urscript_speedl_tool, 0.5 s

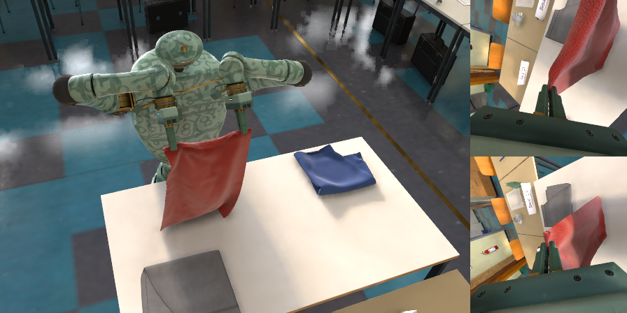R -157 903 957, 19 80 -56, -31 60 74, 4. L 63 908 1050, 21 82 -54, -40 57 71, 4. Base. Camera 2150, 3 70 71, 100 -4 0

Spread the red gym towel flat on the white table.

speedl(in_tool([-0.002, -0.086, -0.116, 0.34, 0.01, 0.07]), a=5) # right
rq_move(255) # right
speedl(in_tool([0.005, -0.106, -0.099, 0.34, 0.04, 0.22]), a=5) # left
rq_move(255) # left
set_base([0.000, 0.000, 0.000])
